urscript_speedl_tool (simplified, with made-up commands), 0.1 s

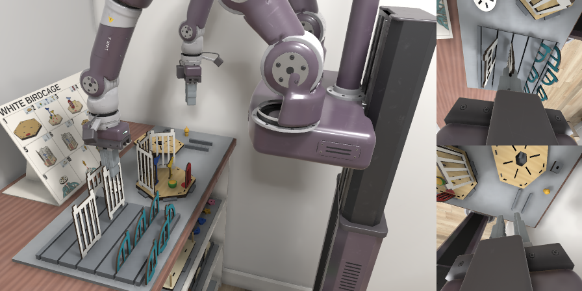R -73 416 1123, -1 100 0, -24 0 97, 20. L -239 464 746, 2 100 -1, 96 -3 -26, 3. Base. Camera 625, 2 46 89, 100 -4 0

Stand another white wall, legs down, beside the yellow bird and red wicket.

right: speedl(in_tool([0.024, -0.008, -0.029, -0.16, 0.29, -0.09]), a=5)
right: rq_move(200)
left: speedl(in_tool([-0.001, 0.003, -0.218, 0.00, 0.00, 0.00]), a=5)
left: rq_move(254)
set_base([0.000, 0.000, 0.00])
